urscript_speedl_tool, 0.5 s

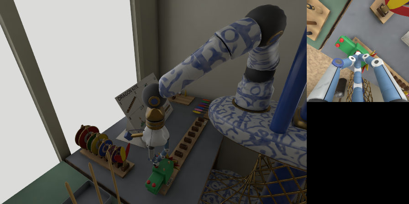R -7 453 423, -1 100 0, 37 0 93, 0, tips 0 -6 147, 7 4 148, -7 4 148. Base. Camera 592, -2 46 89, 100 4 0

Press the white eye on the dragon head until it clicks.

speedl(in_tool([0.005, -0.004, -0.022, 0.02, 0.02, 0.00]), a=5)
rq_move(255)
set_thumb([0.000, 0.003, -0.003])
set_index([-0.006, -0.003, -0.005])
set_middle([0.004, -0.003, -0.005])
set_base([0.000, 0.000, 0.000])
